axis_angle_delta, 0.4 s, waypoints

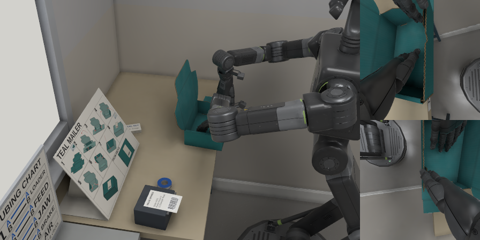R 352 -269 944, -49 -63 -60, 37 47 -80, 30, tips 55 104 74, 27 144 96, 4 153 102, -18 144 98, -40 122 85. L 395 -43 844, -18 27 -94, -54 77 33, 29, tips 55 -104 74, 27 -141 100, 5 -155 100, -18 -145 97, -40 -123 85. Base. Camera 172 1255 1901, 23 -78 -59, -96 -29 1

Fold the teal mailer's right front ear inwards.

right position: 0.0 -2.0 2.7; rotation: 0.77 -0.59 -0.23 9.6; gripper: 3.0; thumb: 0.1 0.0 -0.1; index: 0.1 0.0 0.0; middle: 0.0 0.0 -0.1; ring: 0.0 -0.1 0.0
left position: -0.8 1.0 -1.5; rotation: 0.79 0.61 0.05 6.8; gripper: 1.4; thumb: 0.0 0.0 0.0; index: 0.0 -0.3 -0.4; middle: 0.0 3.0 2.4; ring: 0.0 0.0 0.0; little: 0.0 0.0 0.0
base: 0.0 0.0 0.0
